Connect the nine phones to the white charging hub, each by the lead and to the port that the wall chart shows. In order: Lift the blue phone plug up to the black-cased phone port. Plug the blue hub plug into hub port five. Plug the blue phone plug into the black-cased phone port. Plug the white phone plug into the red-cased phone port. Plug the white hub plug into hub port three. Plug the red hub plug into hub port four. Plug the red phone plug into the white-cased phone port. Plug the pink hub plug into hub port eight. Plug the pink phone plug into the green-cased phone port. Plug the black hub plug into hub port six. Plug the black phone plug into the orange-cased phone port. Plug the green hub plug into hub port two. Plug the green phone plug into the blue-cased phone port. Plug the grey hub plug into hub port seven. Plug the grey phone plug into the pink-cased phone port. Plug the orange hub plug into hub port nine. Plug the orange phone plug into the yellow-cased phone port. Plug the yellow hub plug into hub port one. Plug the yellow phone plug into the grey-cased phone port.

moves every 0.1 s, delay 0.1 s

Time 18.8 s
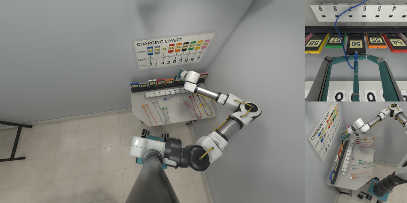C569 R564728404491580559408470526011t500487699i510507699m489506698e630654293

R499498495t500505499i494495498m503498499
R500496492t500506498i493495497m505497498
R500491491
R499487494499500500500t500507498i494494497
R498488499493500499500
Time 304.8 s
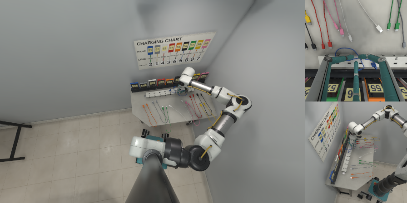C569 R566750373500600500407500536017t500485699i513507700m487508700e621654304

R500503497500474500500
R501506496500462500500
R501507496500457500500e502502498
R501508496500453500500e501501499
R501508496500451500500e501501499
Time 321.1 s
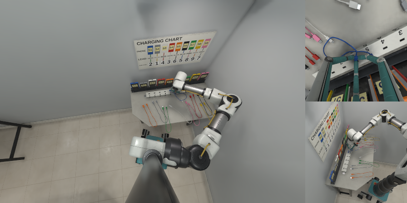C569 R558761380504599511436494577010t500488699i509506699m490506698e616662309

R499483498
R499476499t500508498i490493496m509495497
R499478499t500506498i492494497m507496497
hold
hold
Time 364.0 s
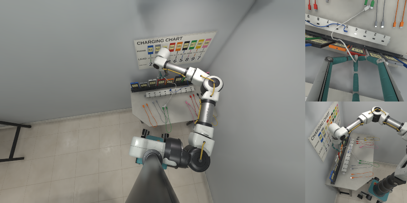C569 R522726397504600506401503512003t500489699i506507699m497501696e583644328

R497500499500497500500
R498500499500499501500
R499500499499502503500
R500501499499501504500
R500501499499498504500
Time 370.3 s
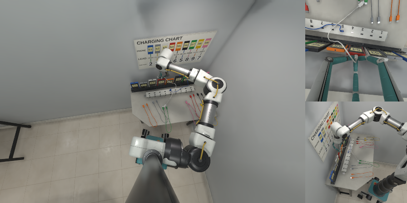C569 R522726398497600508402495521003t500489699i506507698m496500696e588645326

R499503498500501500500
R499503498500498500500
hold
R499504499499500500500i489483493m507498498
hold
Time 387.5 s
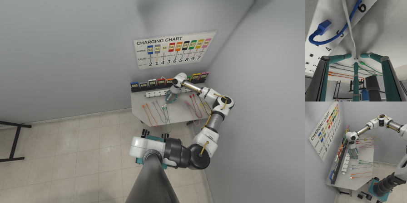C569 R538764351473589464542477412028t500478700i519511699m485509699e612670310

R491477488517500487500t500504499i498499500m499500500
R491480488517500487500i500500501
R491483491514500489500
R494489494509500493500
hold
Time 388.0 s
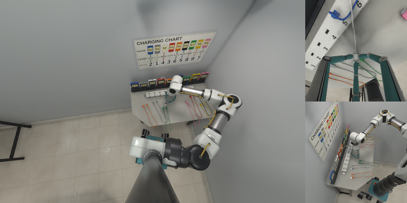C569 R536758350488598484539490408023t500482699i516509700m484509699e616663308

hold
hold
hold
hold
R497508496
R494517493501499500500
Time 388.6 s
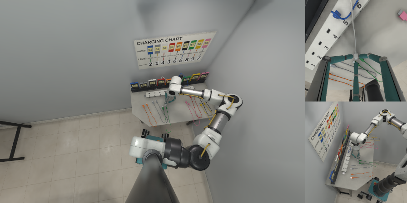C569 R536757349489598486539491408023t500482699i516509700m484509699e616662308

R492525491500498500500
R493525492501497500500e496512502
R495521494
R497514497
R498508499
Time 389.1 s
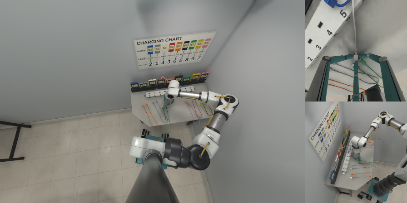C569 R534767346490598486541492409023t500482699i516509700m484509699e615666309

R499506499
hold
hold
hold
Rt500504500i496498500m504498500
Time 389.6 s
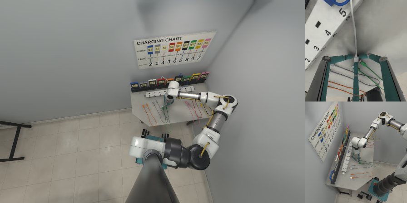C569 R534768347490599487541492409023t500482699i515509699m484509699e614667310

hold
Rt500504500m500501500
Rt500502499i497498499m503498499
Rt500505498i492495497m509495497
Rt500508497i489492496m513493496
Ri489493496
hold
R499499499m510495498
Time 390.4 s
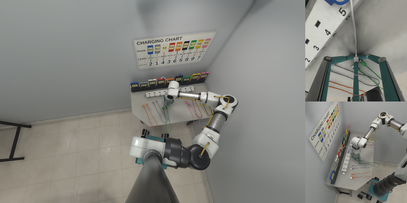C569 R534768347489598486541492409016t500486699i512507699m487507698e614667310

R499496499i489493496m508495498
R499488499t500508497
R499479499
R499476499t500506498i492492496m506498498
hold
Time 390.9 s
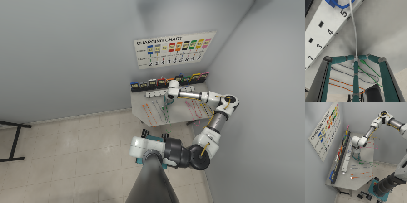C569 R534764346489599486541492409014t500487698i511508699m488506698e615666309

R499493499i492491496
Rt500505499i494492497m504498499
hold
Rm503499499
R498499499500501500500
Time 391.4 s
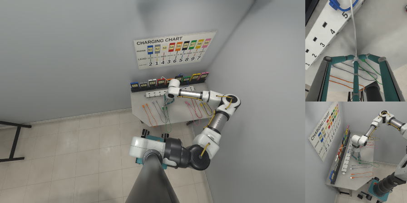C569 R534762346490599486541492409015t500486699i512507699m489506698e615664309

R498499500500505499500
R497499500500512498500
R495498500500524496500
R493498500500535494500e499500501
R492498500500543493500e498499502
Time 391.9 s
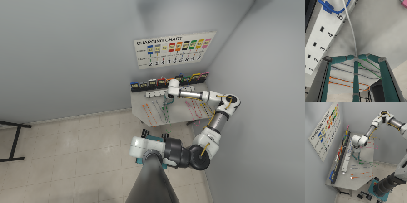C569 R533761347490599488524491403015t500486699i512507699m489506698e615664309

R491498501500546494500
R491498501500546494500t500507498i492492497m503498499
R491498501501547495500t500508498i491491496m504497499
R492499501501548495500t500509497i490490495m506496498
R491499500502550496500
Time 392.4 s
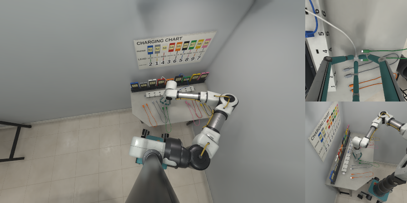C569 R530761348493600494457492410014t500486699i512507699m489506698e613665310

R491498500502550497500m505497498e497507501
R491498500502549498500e497507501
R491498501502549498500
R491499501502550499500
R491498501503550500500
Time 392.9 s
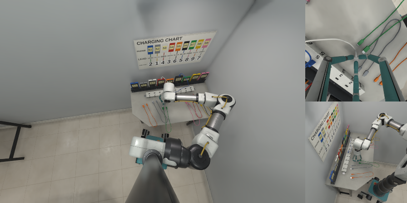C569 R527761349496600501407497462014t500486699i512507699m489506698e612668311

R491499501503548500500
R491499504502543500500
R491499510501537500500
R490500519498527499500e484503511
R490501526495517499500t501505499i494492498m501499500e479498515
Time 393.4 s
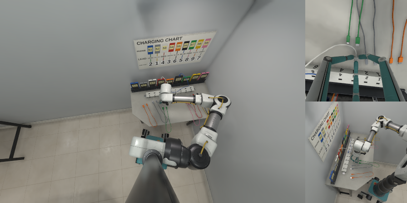C569 R524761352498600506404497526014t500486699i512507699m489506698e609674312

R491501526495508499500
R493500520496503499500t501506498i493492497
R496499510498500500500
hold
hold
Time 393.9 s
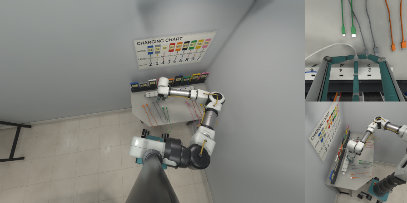C569 R521762360500600500407500536015t500486699i512507699m488506699e601674317

hold
hold
R499499503t501505499i494493497m500499500
R499499507t500504499i495494498
R499499511500500499500m499500500
R498498512t500503499i497496498m498501500
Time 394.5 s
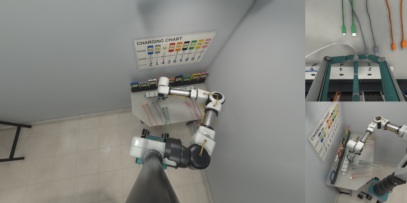C569 R521762361500600500407500536015t500485699i512507699m488506699e601674318

R498496510501500500500m502500499
R498493507503500500500t500504499i495496498
R499492505506500501500
R499492504508500501500
R498493503510500501500
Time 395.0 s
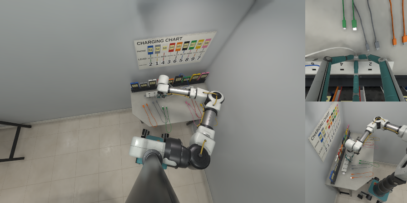C569 R521760366500600504407498536014t500485699i512508699m490506698e601673318

R498493502511500502500
R498494502513500502500i496497499m501500500
R499495502514500502500
R499496502516500502500
R499496502517500502500
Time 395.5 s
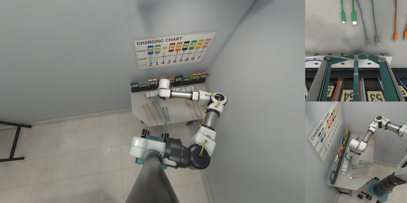C569 R521757368497598520407490535014t500486699i512508699m490506698e605674315

R499498499518500503500
R499499497518500503500
R499500496513500502500
R498499497
hold
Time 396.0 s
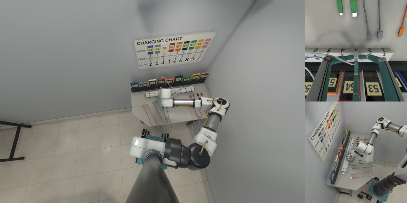C569 R521756370494590543408479532014t500486699i512509699m491506698e610680309

R498499500501500500500
hold
hold
hold
R499498498e502496500
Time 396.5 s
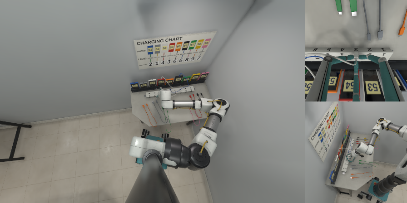C569 R520756370493589545408478531014t500486699i512509699m491506698e611681309

R500496496t500505499i493494498m503498499
R500492495t500506499
R500489496499500500500i493494497m503498499
R499488500495500499500t500507498i493493497
R498490506490500498500m502499500
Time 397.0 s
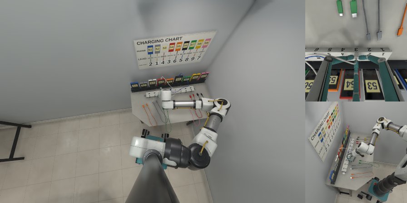C569 R520754369493589545408477531010t500487699i510509699m493504697e611679309

R496494513488500498500
R495497518488500498500
R495498520490500499500
R496498520492500499500
R496499517493500499500
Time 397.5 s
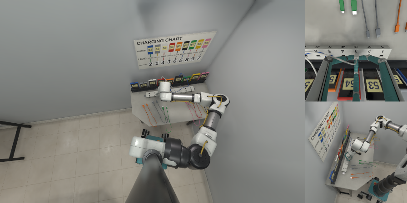C569 R520753373495595531407485534009t500487699i509510699m495503697e606673314

R496500514495500499500
R497499508497500499500
hold
R499498500
hold
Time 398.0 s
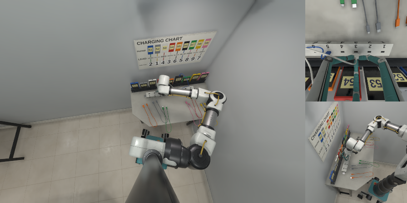C569 R519753378497597524407488535009t500487699i509510699m495503697e602671318

hold
R500500499501497500500t500507498i493492497m501499499
R501501499501494500500
R501501498502492500500
R501501499502492500500t500507498
R500502499
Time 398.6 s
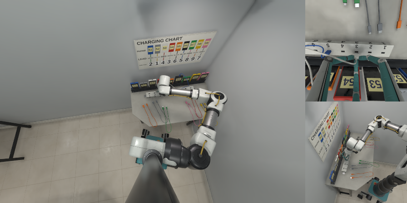C569 R520753378495597525405488530008t500487699i509510699m496502696e603671317

R500502500
R499502500t500509497i491490496m502499499
R499502500t500510496i489489495m504498498
Rt500511496i489488495m505497498
Ri489488495
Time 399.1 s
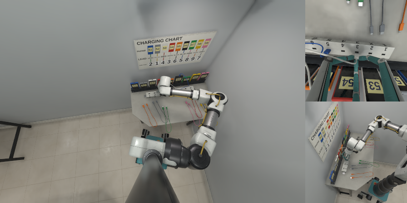C569 R520754379494596526404487525007t500488699i508511699m496502696e604672316

Rt500510497
hold
hold
R499497499496497499500
R499496499493494498500
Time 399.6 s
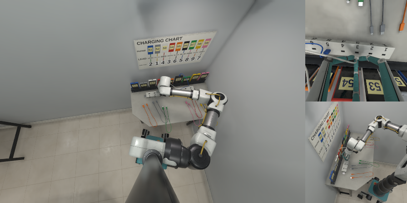C569 R520754379494596526404487525006t500488699i507511699m497502696e604672316

R499495500491493498500
R499496500491493498500e491488508
R499497500494495498500
R499499500
R499501500
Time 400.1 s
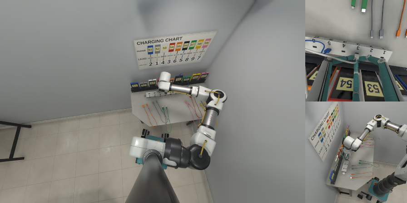C569 R520753378495599514402492518006t500488699i507511699m497502696e600668319

R499502500
hold
hold
R498499499
hold
hold
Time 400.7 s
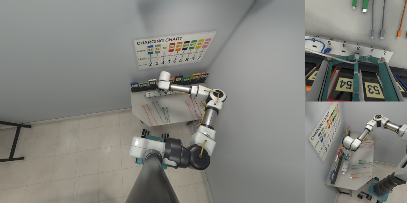C569 R520754378495599514402493517006t500488699i507511699m497502696e600668319

R499499498500498500500
R498500498500497500500
R498500498500497500500
R498501499
R499501500
R499501500
